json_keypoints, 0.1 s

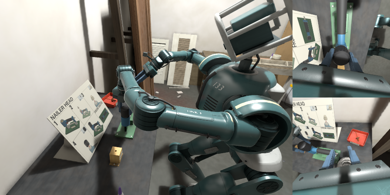R 465 -256 845, 71 24 -67, 33 -94 0, 40. L 489 -38 776, 0 0 -100, -97 25 0, 45. Base. Camera 340 618 1271, 6 -85 -52, -99 -11 5
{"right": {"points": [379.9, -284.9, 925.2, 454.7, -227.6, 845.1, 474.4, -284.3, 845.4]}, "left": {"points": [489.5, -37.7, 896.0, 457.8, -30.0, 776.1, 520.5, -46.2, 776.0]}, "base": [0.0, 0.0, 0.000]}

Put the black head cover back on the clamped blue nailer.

{"right": {"points": [379.8, -284.7, 925.1, 454.7, -227.5, 845.0, 474.3, -284.1, 845.3]}, "left": {"points": [488.7, -35.3, 893.0, 467.6, -15.7, 772.9, 510.7, -55.2, 773.1]}, "base": [0.0, 0.1, 0.000]}
